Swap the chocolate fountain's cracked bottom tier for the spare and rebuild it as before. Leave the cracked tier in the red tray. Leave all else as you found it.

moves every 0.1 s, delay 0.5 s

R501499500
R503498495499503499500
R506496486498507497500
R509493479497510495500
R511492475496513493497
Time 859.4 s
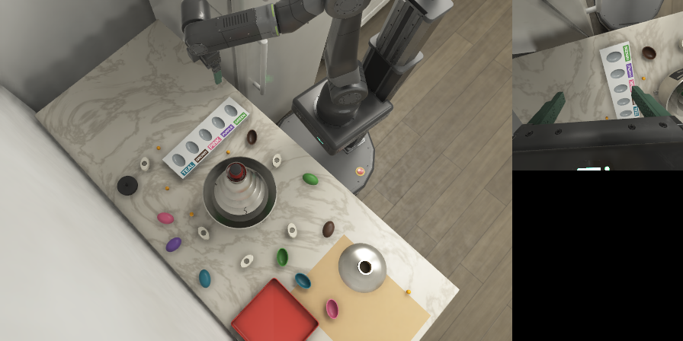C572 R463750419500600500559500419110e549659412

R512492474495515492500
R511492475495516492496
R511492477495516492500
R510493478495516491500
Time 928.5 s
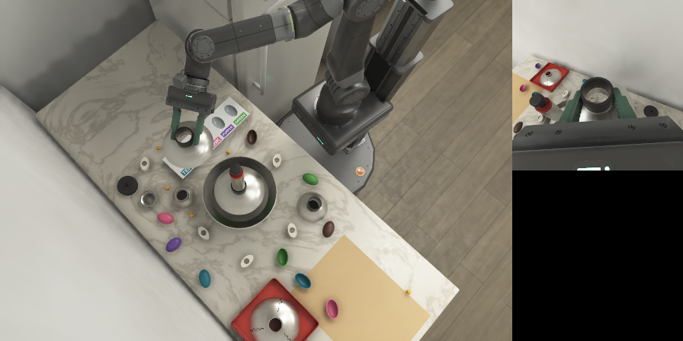C572 R461711341480555419403500524047e563656410

R518514492500498500500
R507519496
R502522499
R500515500
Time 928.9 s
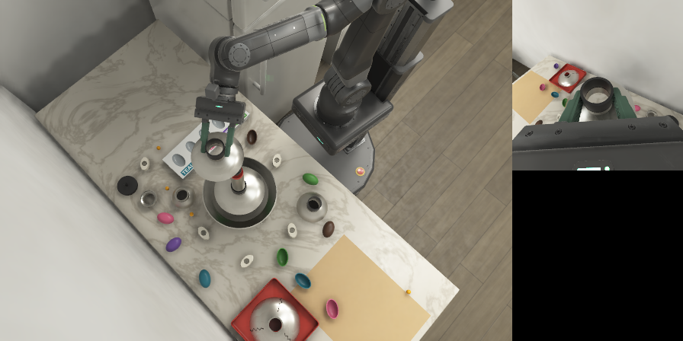C572 R481708330486554417401500516047e575656414

hold
hold
hold
hold
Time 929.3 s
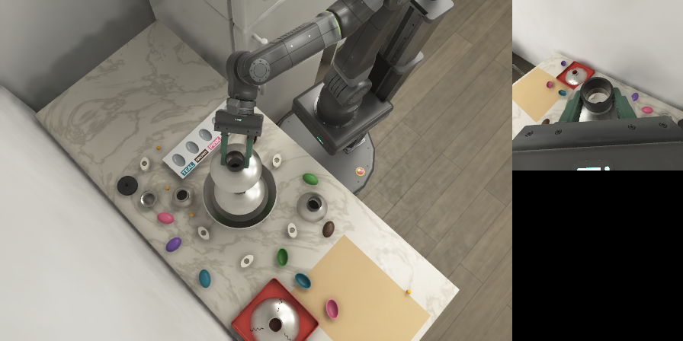C572 R488716327488555417401500514047e575656414

R500499501
hold
R500500501
R500500501
hold
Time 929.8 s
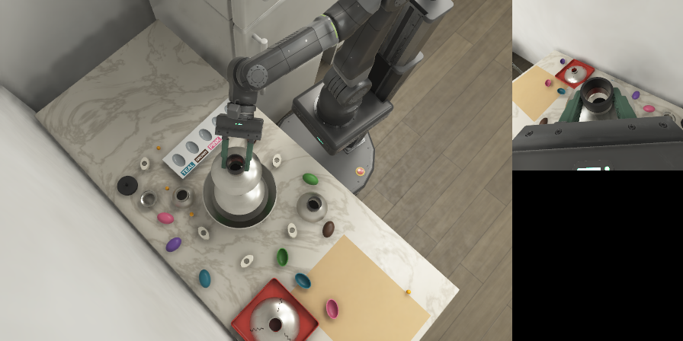C572 R487718327488555417401500514047e575656414

hold
R500509500
R500518500
R500522500
R500521501
R500521501
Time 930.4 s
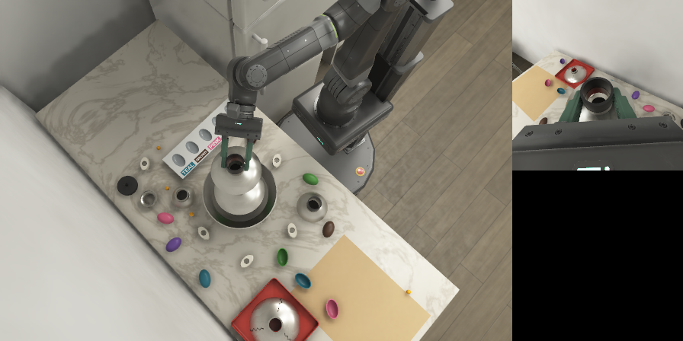C572 R487719327488555417401500514047e574656414

R501520501
R501520500
R500521500
R500525501
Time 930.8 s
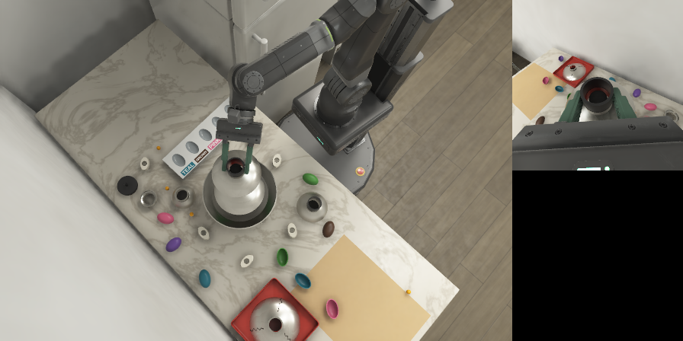C572 R487728327488555417401500514047e571656412

R500529501
R501533500
R501534500
R500532501
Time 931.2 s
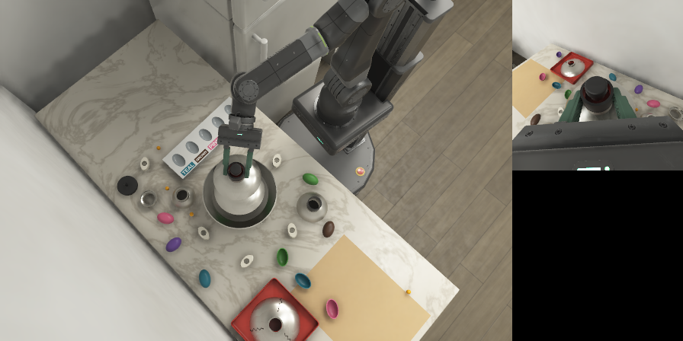C572 R487737327488555417401500514047e567656410

R501528501
R501519501
R501510501
hold
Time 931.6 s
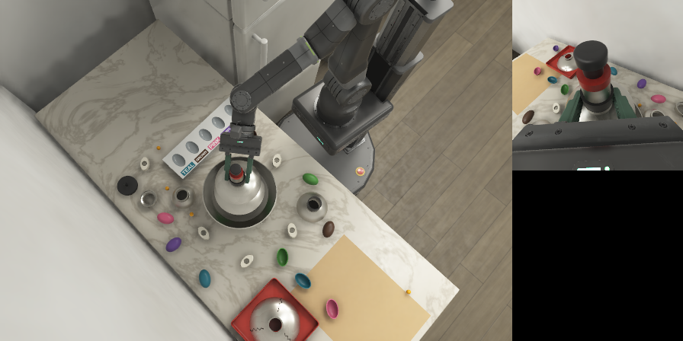C572 R487751327488555417401500514047e559657405

hold
hold
R501499500500499500521
hold
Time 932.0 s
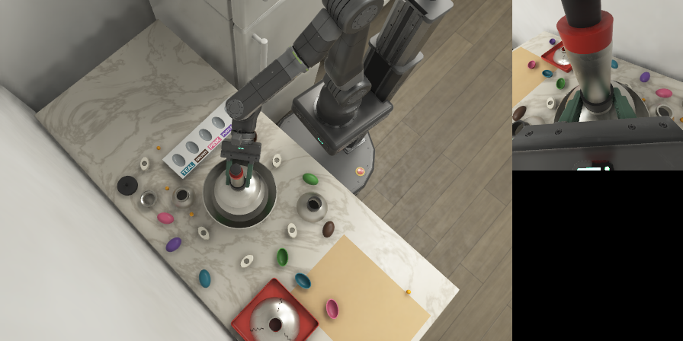C572 R487761327488555417401500514047e552659402

R500500500
hold
hold
hold
hold
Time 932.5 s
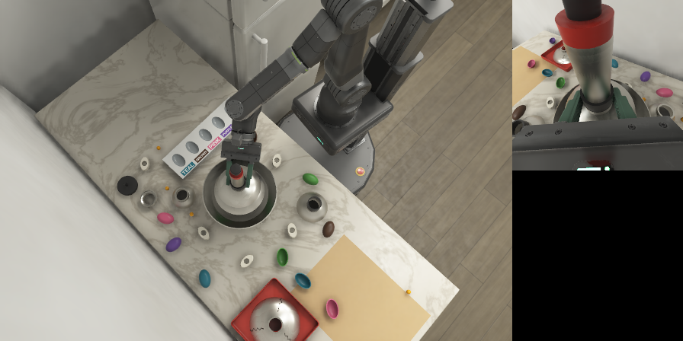C572 R487761327489555417401500513047e552659402

hold
R502493509
R504488519
R511489526500498500500
R519494528500496500503
R530498527500494500500
R539502523500492500500
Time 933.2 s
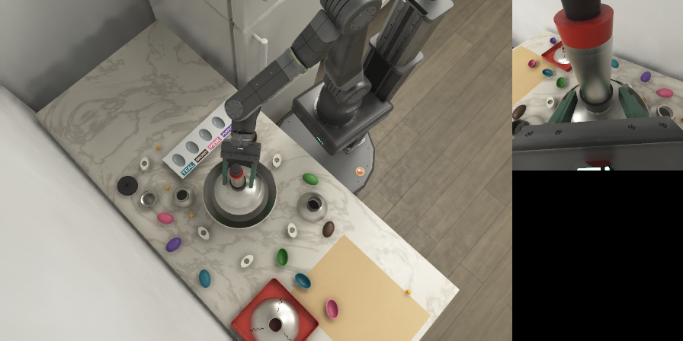C572 R487761327489555417401500513068e553658403

R545507513500491500500
R548512502500490500500
R548516493500489500500
R546519487500488500500
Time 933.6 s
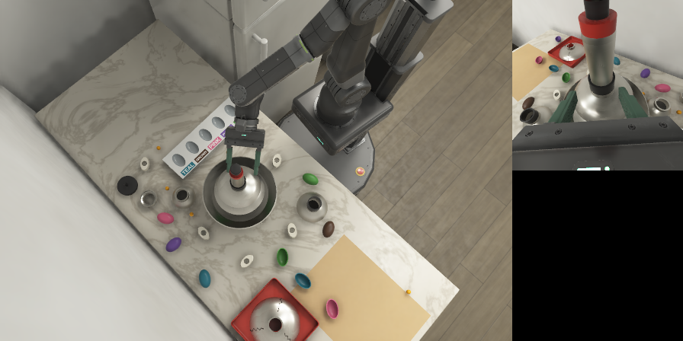C572 R495757340493555416400500508068e562657409

R543522483500488500500
R541524481500489500503
R538527481500489499500
R535530481500490499500
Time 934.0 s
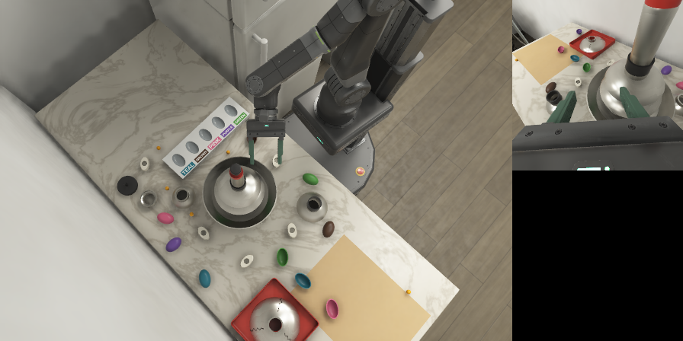C572 R513761343504554416400500495071e568656411

R531534481500491500500
R528536483500491500500
R519532486500493500500
R511526490500496500500
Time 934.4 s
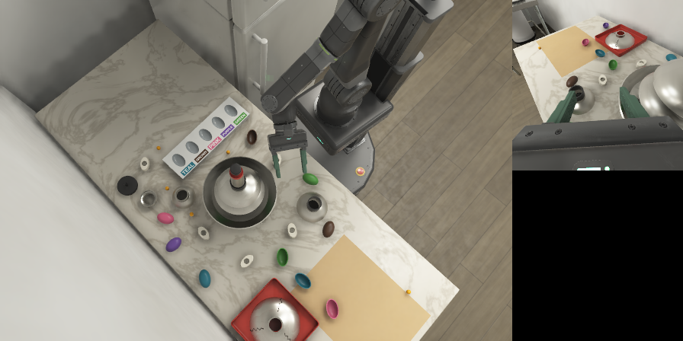C572 R534772334520554418403500476071e561657404

R505514495500498500500
R501504498
hold
hold
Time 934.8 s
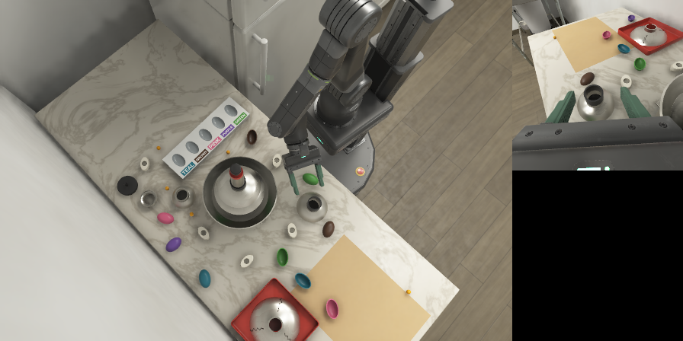C572 R546787327530554422407500464074e545663387

R502509496500500500496
R504518492500500500492
R504523490
R505522490500500500491
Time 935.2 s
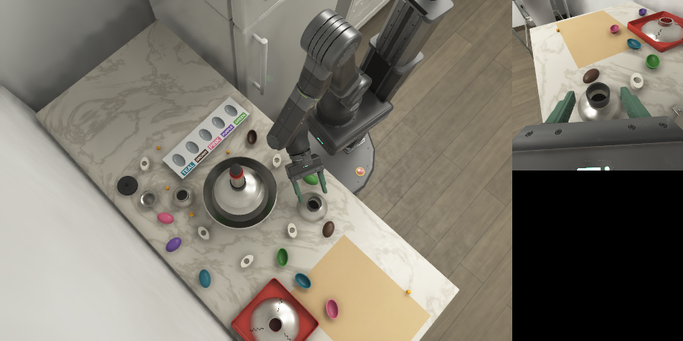C572 R547791325531554422407500462074e541666383

R504517493
R503510496
R501504498
hold
